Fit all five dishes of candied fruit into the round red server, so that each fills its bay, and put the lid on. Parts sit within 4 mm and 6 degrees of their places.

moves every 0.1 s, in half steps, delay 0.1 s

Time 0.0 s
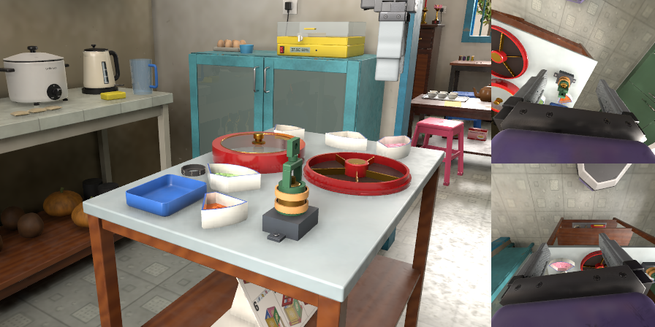C518 R654519481500600500462500407094e729495501 L551518404500600500462500408094e612449348

hold
B503500501
B512500504
B525500507
B538500511
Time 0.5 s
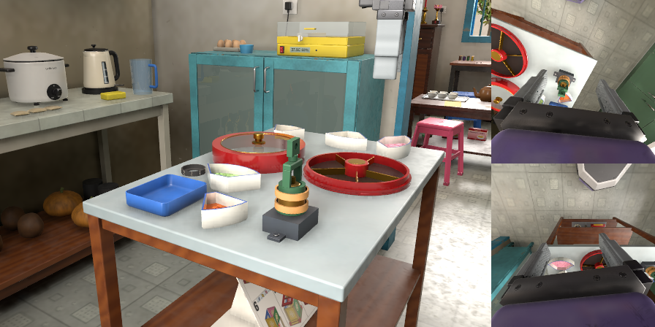C518 R652519482499600500463500407094e727495502 L550518404499600500463500407094e610449348

B549501514
B557501518
B563501519
B567501518
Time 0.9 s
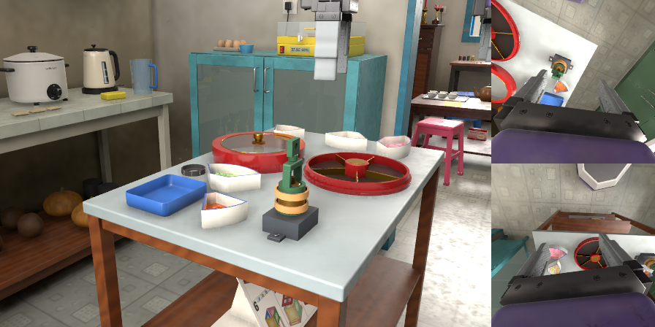C518 R626519487500600500467500406094e705495510 L528519406500600500467500406094e594449351

B568501520
B567501519
B562501518
B556501516
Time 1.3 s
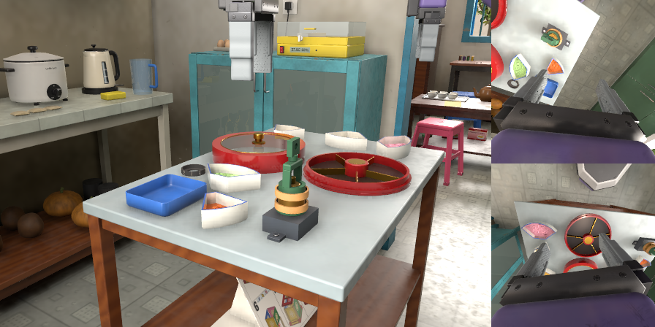C518 R594519493500600500472500404094e671495519 L500519406500600500472500404094e569449355

B547501514
B536501510
B523500506
B510500502
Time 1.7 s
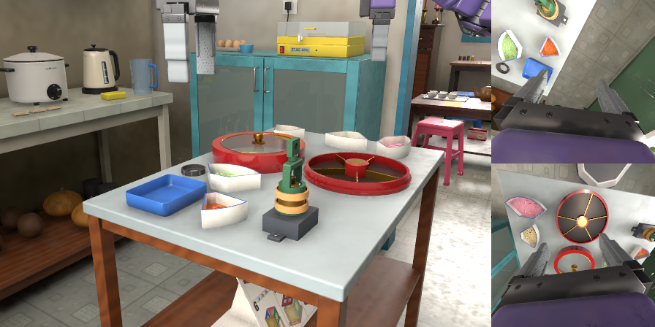C518 R572520495500600500476500403094e646495525 L481519405501600500475500403094e551449357

hold
hold
hold
hold
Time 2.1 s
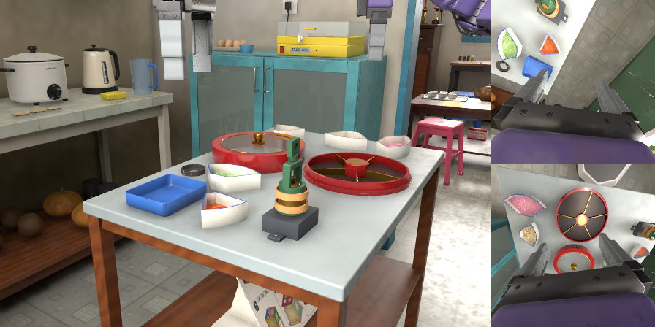C518 R572519496500600500476500403094e643495526 L481518405500600500476500403094e549449358

hold
R493510512500496500460 L495500488
R489522528500492500460 L496498470
R474546557500486500460 L491498439
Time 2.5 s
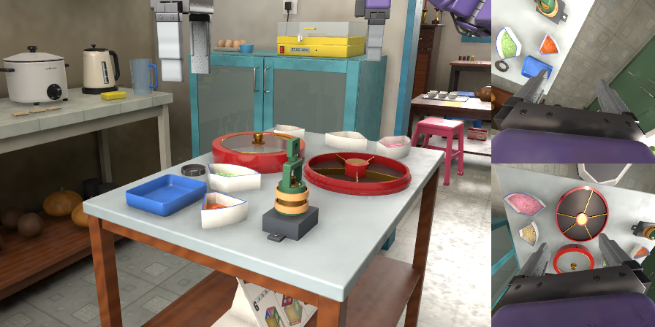C518 R571520497500600500477500403077e643495526 L480519404500600500476500403094e549449357

R458568585500480500461 L483500412
R445586609500472500500 L475500387
R437594625502468501500 L471500370
R435598633502466501500 L472500371
